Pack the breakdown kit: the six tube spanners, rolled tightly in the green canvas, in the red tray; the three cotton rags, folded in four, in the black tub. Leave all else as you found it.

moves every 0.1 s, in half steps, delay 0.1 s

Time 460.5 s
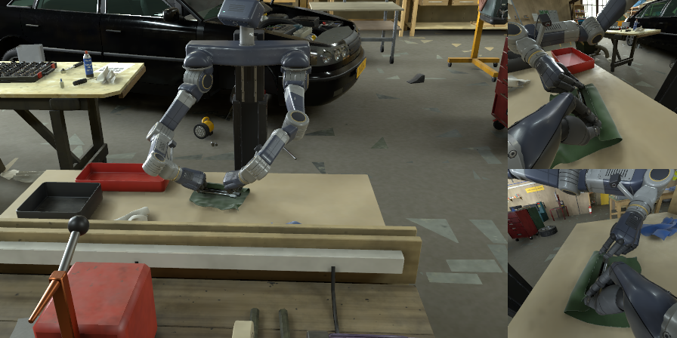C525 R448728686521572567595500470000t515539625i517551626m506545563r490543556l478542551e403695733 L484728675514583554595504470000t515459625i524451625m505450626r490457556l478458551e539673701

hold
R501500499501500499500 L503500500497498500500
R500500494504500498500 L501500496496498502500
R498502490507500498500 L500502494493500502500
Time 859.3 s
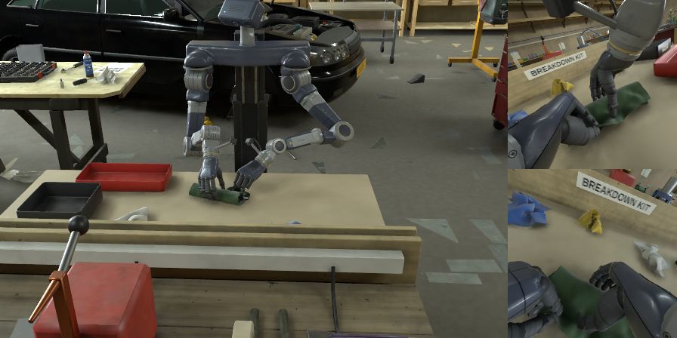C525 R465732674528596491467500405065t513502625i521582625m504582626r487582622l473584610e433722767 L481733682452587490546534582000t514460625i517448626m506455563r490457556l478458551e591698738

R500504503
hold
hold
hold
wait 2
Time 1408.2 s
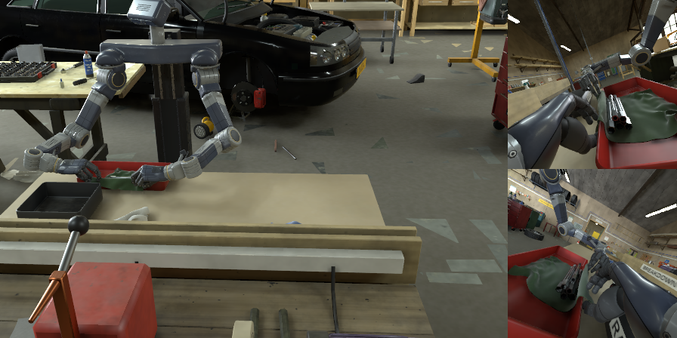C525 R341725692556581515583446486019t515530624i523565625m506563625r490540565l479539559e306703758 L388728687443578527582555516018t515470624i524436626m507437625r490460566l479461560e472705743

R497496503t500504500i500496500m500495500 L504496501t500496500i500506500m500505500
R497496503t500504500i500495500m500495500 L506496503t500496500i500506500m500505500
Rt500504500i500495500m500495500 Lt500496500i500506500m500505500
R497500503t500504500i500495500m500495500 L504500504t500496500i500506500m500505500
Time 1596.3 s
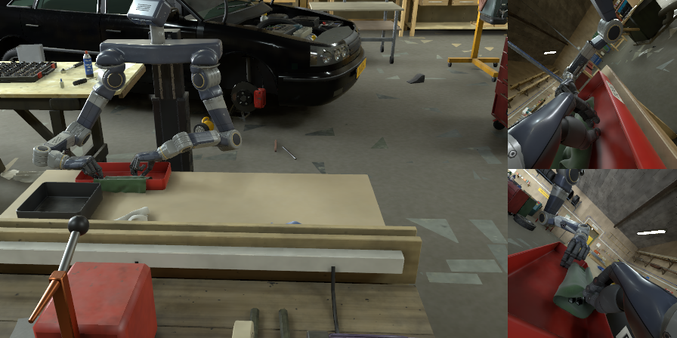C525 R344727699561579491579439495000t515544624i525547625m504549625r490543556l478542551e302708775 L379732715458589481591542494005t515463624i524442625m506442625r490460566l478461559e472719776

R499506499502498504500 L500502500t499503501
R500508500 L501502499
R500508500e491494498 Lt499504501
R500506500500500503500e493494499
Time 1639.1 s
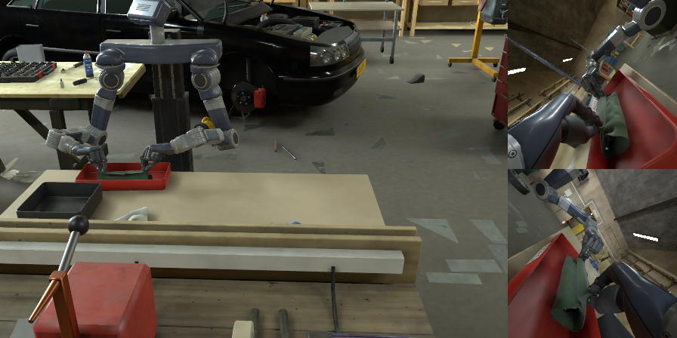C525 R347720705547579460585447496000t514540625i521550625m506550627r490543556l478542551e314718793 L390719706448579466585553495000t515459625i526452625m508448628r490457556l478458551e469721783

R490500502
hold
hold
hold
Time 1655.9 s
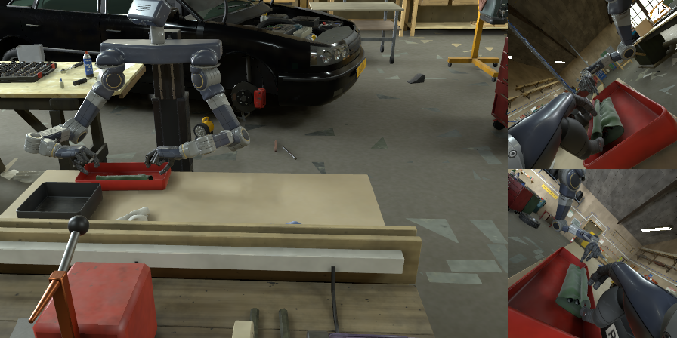C525 R336718703557582492582442495042t515519625i523575626m506575625r490541566l478539559e297706777 L399719703442582499582557495041t515481624i524425625m506424626r490460566l479461559e481712765

R512504490503496494500 L484506488503504506500
R512506490503496494500e495492482 L485506489503504506500
R515506489503498494500 L485506489503502506500
R515506492503500494500 L486508492503500506500
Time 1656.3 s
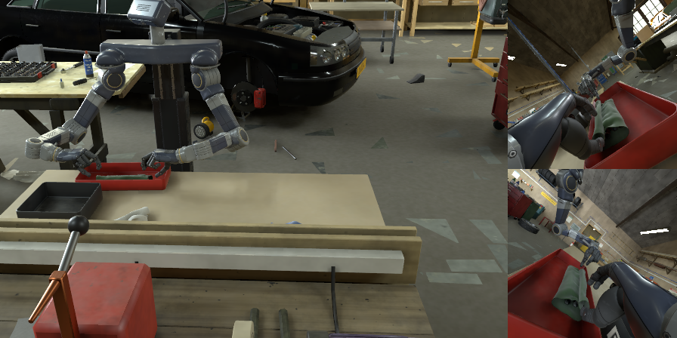C525 R339720701561579496579439496042t515519625i523575626m506575625r490541566l478539559e297705774 L396720700439579503579561495041t515481624i524425625m506424626r490460566l479461559e479712760

R517508494501500493500 L484508496502500507500
R520508496500500492500 L483508498500500508500e491500495
R521506498500500492500 L482506499500500508500e491500495
R520506499498500493500 L482506499502500507500e490502496
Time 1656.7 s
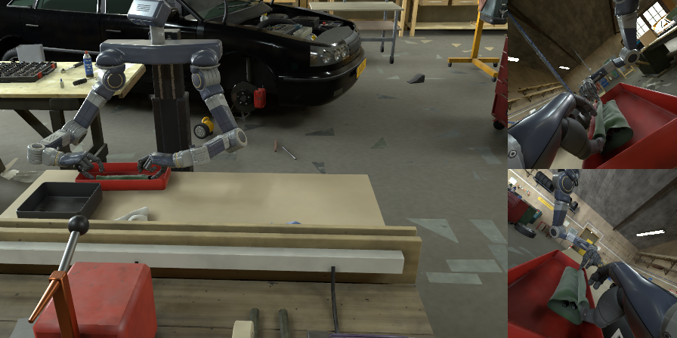C525 R343721699565576497575435495042t515519625i523575626m506575625r490541566l478539559e299706773 L392722698435576504576565495041t515481624i524425625m506424626r490460566l479461559e477712759

R520504499498500496500 L480504501500500506500e491502495
R521502501500500497500 L480502501
R521500501 L480500504499500501500
R518498501 L485500502
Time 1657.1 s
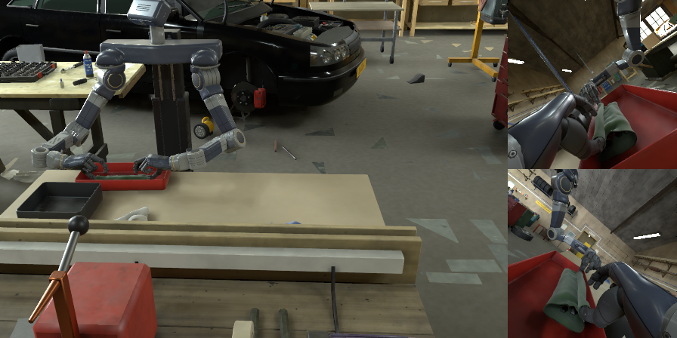C525 R347722698568573497573432495042t515519625i523575626m506575625r490541566l478539559e301707773 L387723698433574505574568495041t515481624i524425625m506424626r490460566l479461559e476712758

R516498501 L489498503
R510500501499500499500 L493498505
L497500503
R501498501
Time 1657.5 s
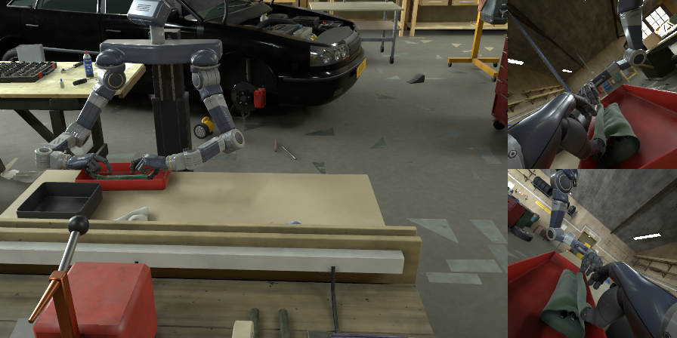C525 R350722698568573496573432496042t515519625i523575626m506575625r490541566l478539559e302708773 L385723699432574504573568495041t515481624i524425625m506424626r490460566l479461559e475712758

hold
L501498501
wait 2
R501496501 L501494501
R501494501 L500492500500500503500
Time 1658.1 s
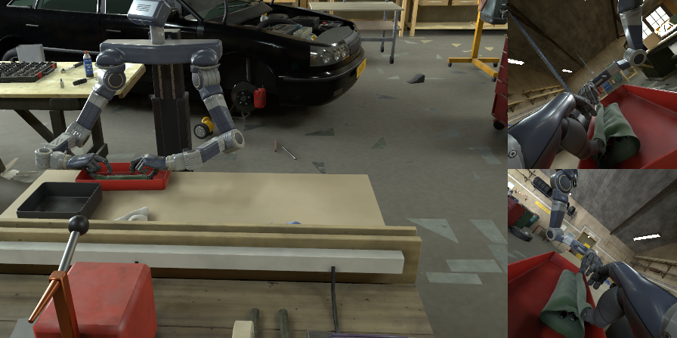C525 R350722698568573496573432496042t515519625i523575626m506575625r490541566l478539559e302708772 L385723698432574504573568495041t515481624i524425625m506424626r490460566l479461559e475712758

R501490501 L500488500
R501488499 L500486500
R501488499 L500484500
R503490500 L499484499
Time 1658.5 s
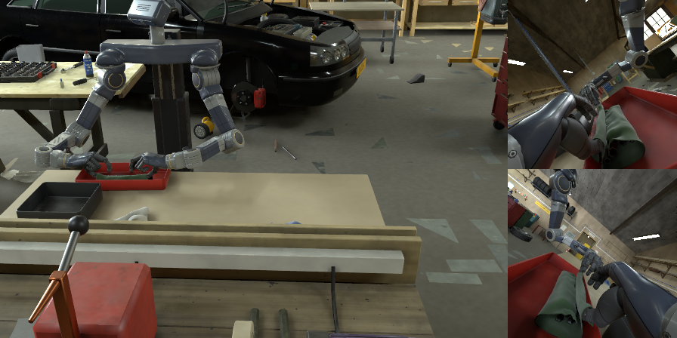C525 R350720697568573496573432496042t515519625i523575626m506575625r490541566l478539559e302707772 L384720698432573504573569495041t515481624i524425625m506424626r490460566l479461559e475712757

R503488500 L499484499500498500500
R501488499 L500486500
R501488499 L501486499
R501490499 L500484497
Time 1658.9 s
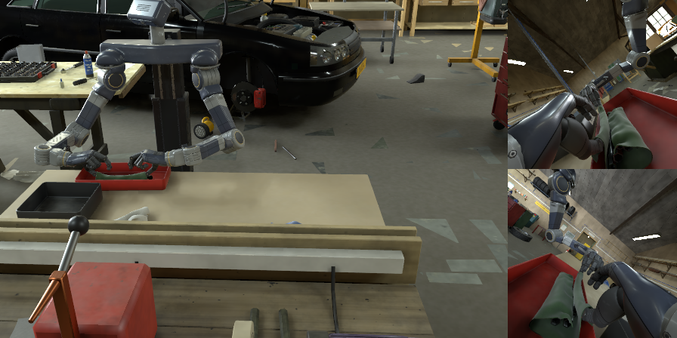C525 R350718697568573496573432496042t515519625i523575626m506575625r490541566l478539559e301707771 L384717697432573504573569496041t515481624i524425625m506424626r490460566l479461559e475711756

R501490499500502500500 L500484497
R501490499 L500486497
R501490501 L501484499
R501490501 L501484501
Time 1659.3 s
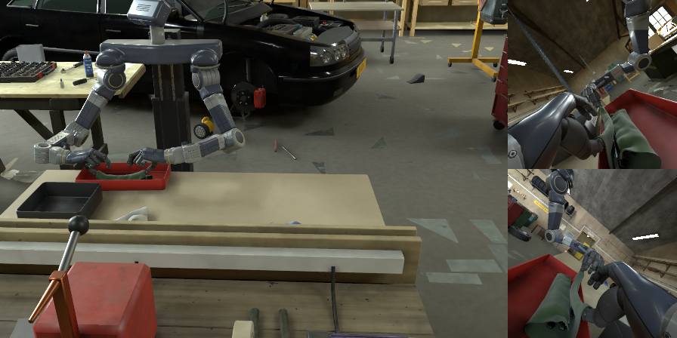C525 R350716696568573496573432495042t515518625i523575626m506575625r490541566l478539559e301707771 L384714696432573504573569496041t515481624i524425625m506424626r490460566l479461559e476710754

R501488501 L501484501
R501488501 L501486501
R501490501 L500486503
R501490501 L500486503e507492493
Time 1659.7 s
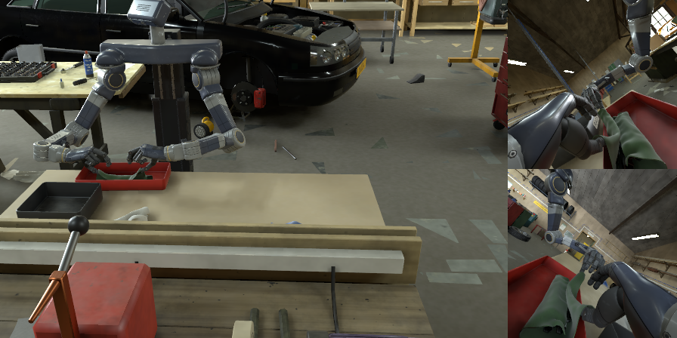C525 R350714696568573496573432495042t515518625i523575626m506575625r490541566l478539559e301706771 L384711696432573504573569496041t515481624i524425625m506424626r490460566l479461559e476710753

L502490504
R500496503 L502494504
R500496503
hold
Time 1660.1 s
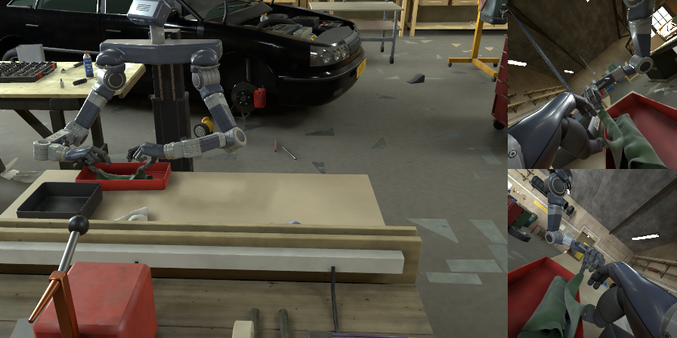C525 R350713696568573496573432495042t515518625i523575626m506575625r490541566l478539559e301706770 L384710696432573504573569496041t515481624i524425625m506424626r490460566l479461559e477709753

L501498501
hold
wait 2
Rt500506500i500494500m500495500
hold
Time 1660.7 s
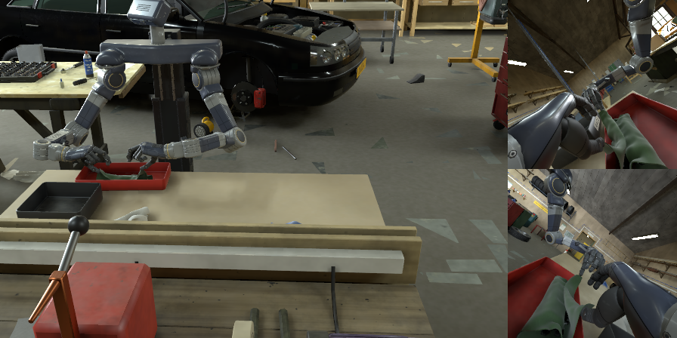C525 R350713696568573496573432495039t515520625i523574626m506574625r490541566l478539559e301706770 L384709696432573504573569496041t515481624i524425625m506424626r490460566l479461559e477709753

Rt500506500i500494500m500495500
Rt500505500i500494500m500495500
Rt500505500i500494500m500496500
Rt500505500i500494500m500495500
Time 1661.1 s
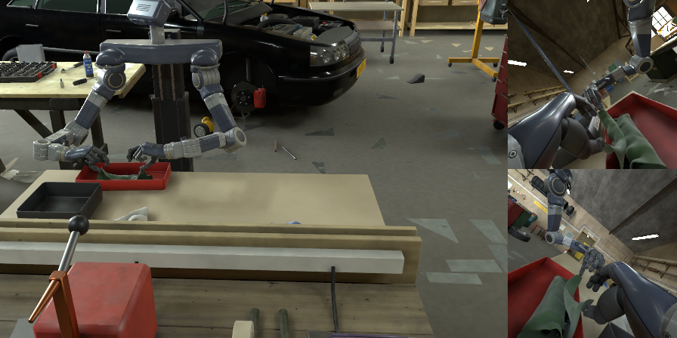C525 R350713696568573496573432495024t515527625i524565626m506567625r490541566l478539559e301706770 L384709696432573504573569496041t515481624i524425625m506424626r490460566l479461559e477709753

Rt500505500i500494500m500495500
Rt500505500i500494500m500495500
Rt500505500i500494500m500495500
Rt500505499i500494499m500495500
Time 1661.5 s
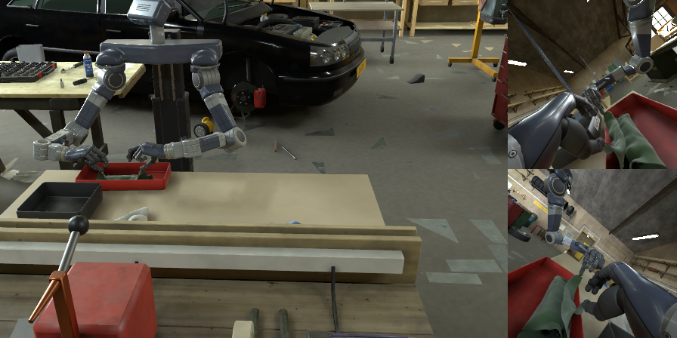C525 R350713696568573496573432495012t515533625i524558626m506561625r490541566l478539559e301706770 L384709696432573504573569496041t515481624i524425625m506424626r490460566l479461559e477709753

Rt500505499i500493499m500495500
Rt500505500i500494500m500495500
Rm500495500
Rt500503500i500496499m500495500
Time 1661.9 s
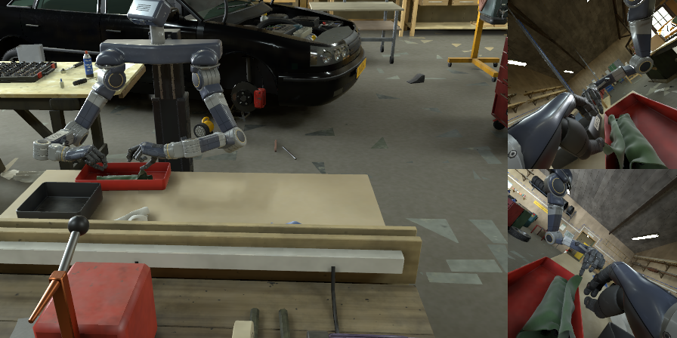C525 R350713696568573496573432495000t515539624i524551626m506554625r490541566l478539559e301706770 L384709696432573504573569496041t515481624i524425625m506424626r490460566l479461559e477709753

R501500501t500505500i500499499m500495500
R500502503t500504499i499498499m500499499
R497502503t501512496i498495498m499496497r500500498l501500498
R497502503t501513495i498493498m499495497r500500497
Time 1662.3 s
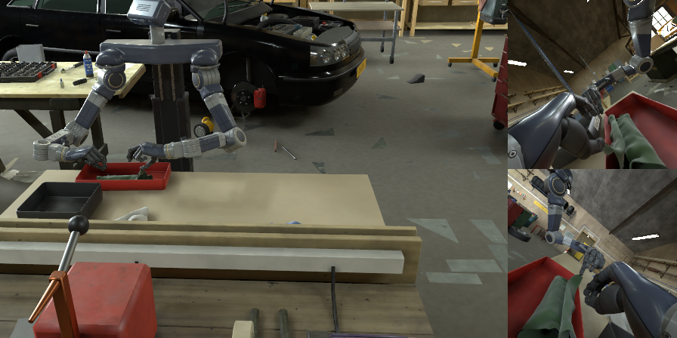C525 R350713696568573496573432495000t515542624i524550625m506552624r490541566l478539559e301706771 L384709696432573504573569496041t515481624i524425625m506424626r490460566l479461559e477709753

R497502503t500503499i500498499m500499500r500500497l501501497
R497502503r500500497
R497502503i499498499r500500497l500500498
R497502500l500500498
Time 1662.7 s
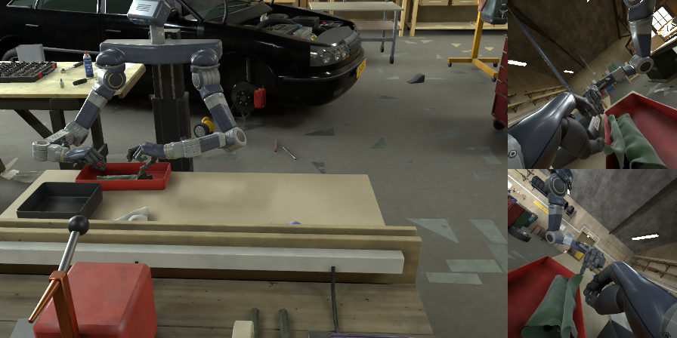C525 R349714696568573496573432495000t515542624i524550625m506551625r490541562l479540556e301706771 L384709696432573504573569496041t515481624i524425625m506424626r490460566l479461559e477709753

R497502500r500501498
R497502503
R497502503
R497502503
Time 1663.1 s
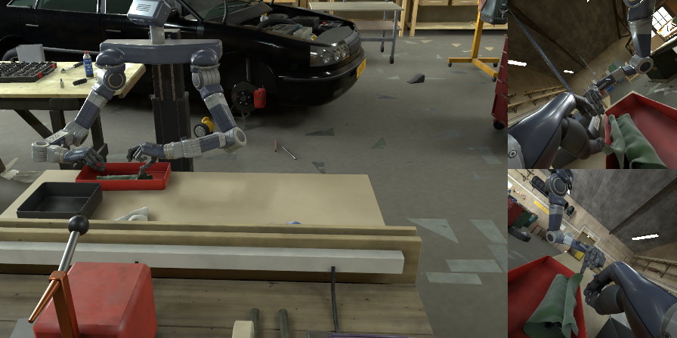C525 R348715696568573496573432495000t515542624i524551625m506551625r490542560l479540554e301706771 L384709696432573504573569496041t515481624i524425625m506424626r490460566l479461559e477709753

R497502503
R499502501e491494498
R499502501r500500501
hold
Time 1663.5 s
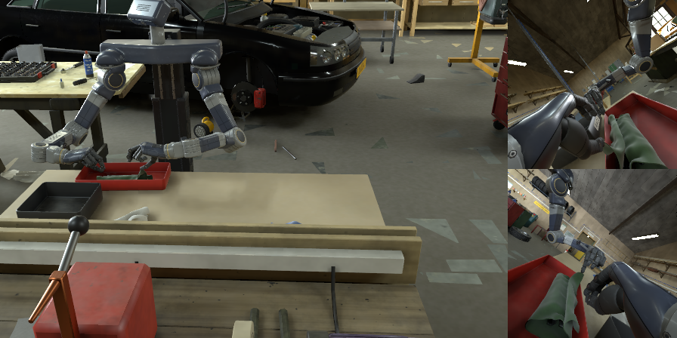C525 R348715696568573496573432495000t515542624i524551625m506551625r490542560l479540554e300705771 L384709696432573504573569496041t515481624i524425625m506424626r490460566l479461559e477709753

hold
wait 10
R497496503t501501500i500499500m500501500l500500501 L503500503
R490492505t500492501i501509501m500509501r500499502l500500502 L506500503
R486490506t500481501i501518501m500515501r500498503 L507502501
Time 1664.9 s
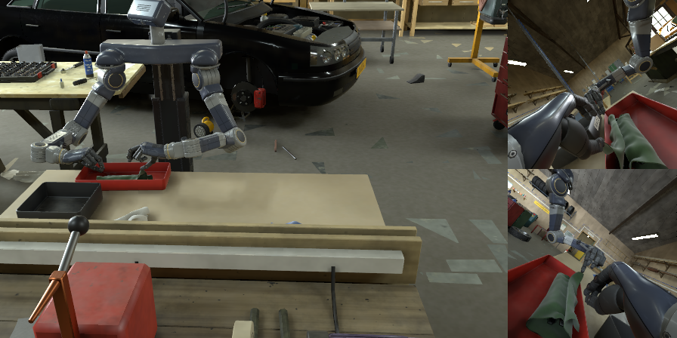C525 R346715697568573496573432495000t515541624i524552626m506554625r490541561l479540555e299705771 L384710696432573504573569496041t515481624i524425625m506424626r490460566l479461559e477709753

R486490506499498501500t500478500i500523500m500520500r500499505l500500502 L510502501
R483494506m500516500r500500502 L511506500
R483500506r500500502l500500502 L511510500500502500500
R487508505 L507512501
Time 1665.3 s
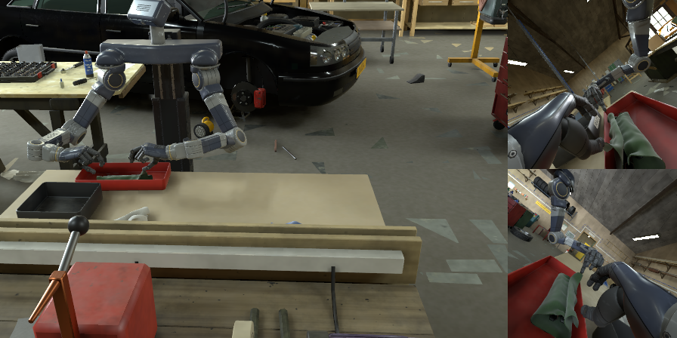C525 R343714698568573496573432496040t515520624i524575626m506575625r491540565l478540558e298704771 L387711696431573504573569496041t515481624i524425625m506424626r490460566l479461559e477709754

R490514505 L506512503
R492516506l500499501 L506512503
R495516506 L507512501
R496512504 L504508501
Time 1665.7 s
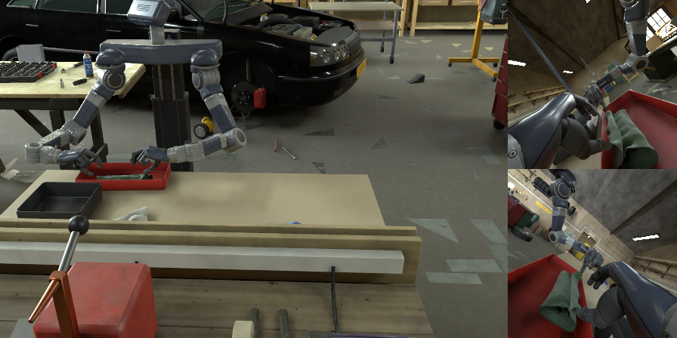C525 R341717698568573496573432496042t515518624i524575626m506576625r491540566l478539559e299705772 L388714696432573505573569495041t515481624i524425625m506424626r490460566l479461559e477710755

R497508503 L504504501
L501502501
hold
hold
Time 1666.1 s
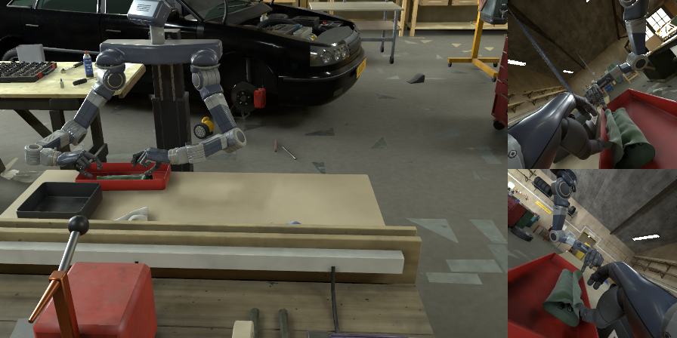C525 R340719698568573496573432496042t515518624i524575626m506576625r491540566l478539559e299705772 L388715696432573505573569495041t515481624i524425625m506424626r490460566l479461559e477710755

hold
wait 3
R501500501 L506500505
R503504503 L510504507
R504508504 L513506509499498499500
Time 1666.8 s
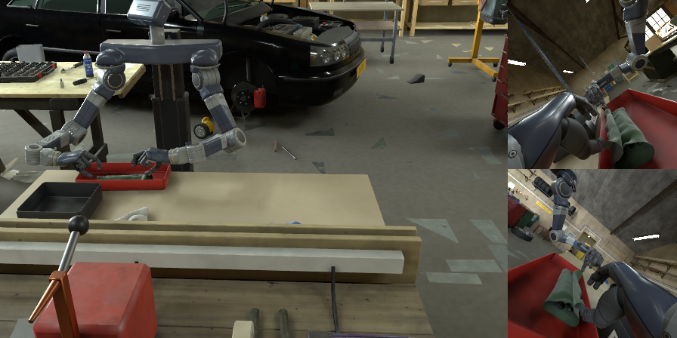C525 R340719698568573496573432496042t515518624i524575626m506576625r491540566l478539559e299705772 L389715696432573504573569496041t515481624i524425625m506424626r490460566l479461559e477711756

R506508503 L513508512
R509508502501502499500 L512510511
R514508502 L506514508
R517506502500500500500 L499516507
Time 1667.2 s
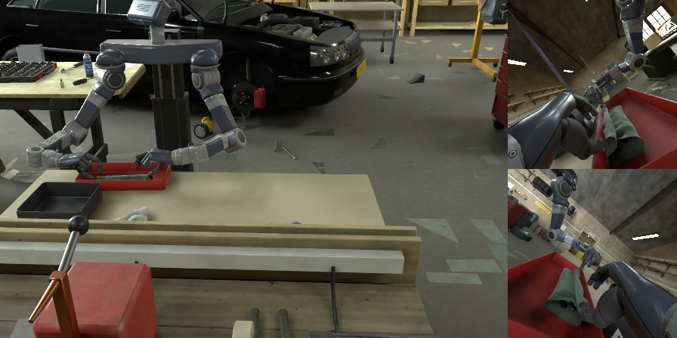C525 R342721699568573496573432495042t515518624i524575626m506576625r491540566l478539559e300706773 L391718698432573503573568496041t515481624i524425625m506424626r490460566l479461559e477712759

R520504502 L493514507
R521502501 L487510505
R521500501 L483504504e500496492
R520500502 L482502505
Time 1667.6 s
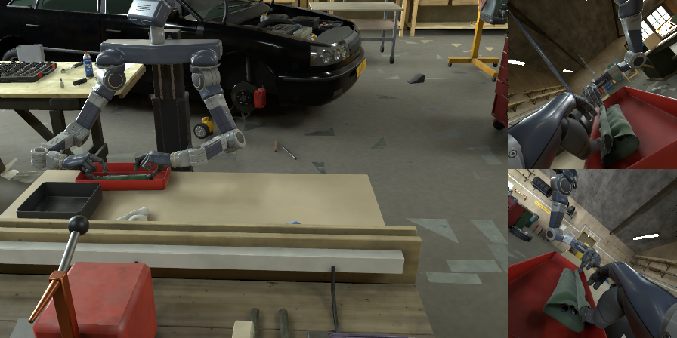C525 R346722698568573496573432495042t515518624i524575626m506576625r491540566l478539559e302708773 L388720699432573504573568496041t515481624i524425625m506424626r490460566l479461559e476713760

R518500501 L482500505
R518500501 L482500505
R517498502e499500499 L483500504
R513498501 L487500502
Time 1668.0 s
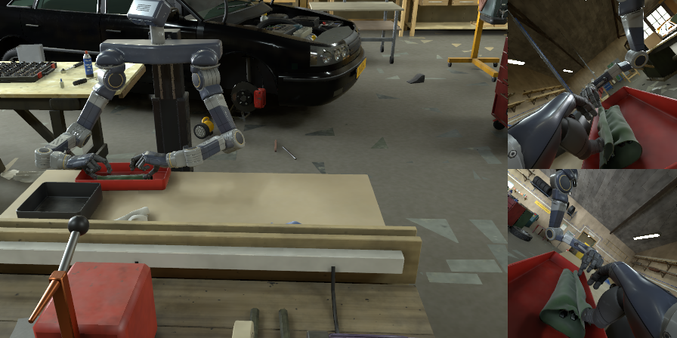C525 R350722698568573496573432495042t515518624i524575626m506576625r491540566l478539559e303708773 L384721699432573504573568496041t515481624i524425625m506424626r490460566l479461559e475713759

R507498501 L493500502
hold
hold
hold
R502498504 L500498506
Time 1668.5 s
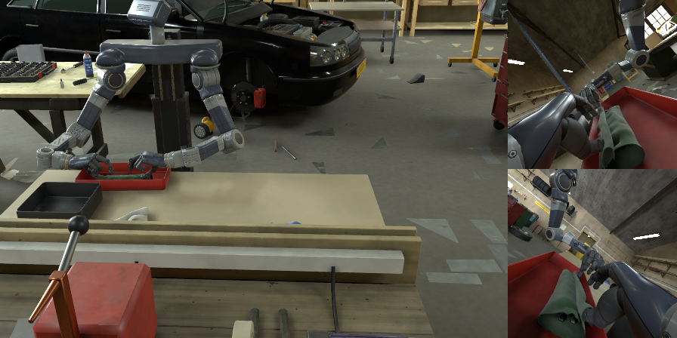C525 R351722698568573496573432495042t515518624i524575626m506576625r491540566l478539559e303708773 L383721699432573504573568496041t515481624i524425625m506424626r490460566l479461559e475713758

R502494507 L500496508
R502492510 L502494510
R503492511 L500492511
R502490513 L499492513500502500500
